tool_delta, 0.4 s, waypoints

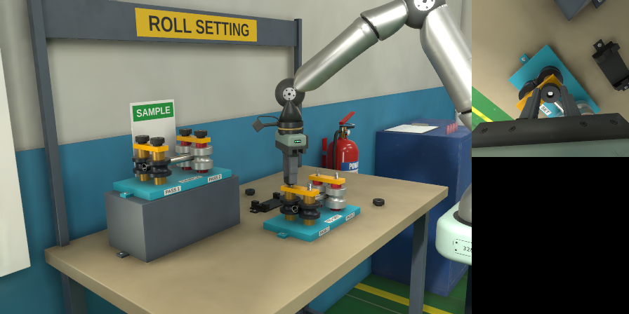R 137 285 1090, 0 100 1, -22 -1 98, 33. Base. Camera 1272, -1 20 98, 100 3 0

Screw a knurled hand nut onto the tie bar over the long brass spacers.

R500500502500500610467 B500500500
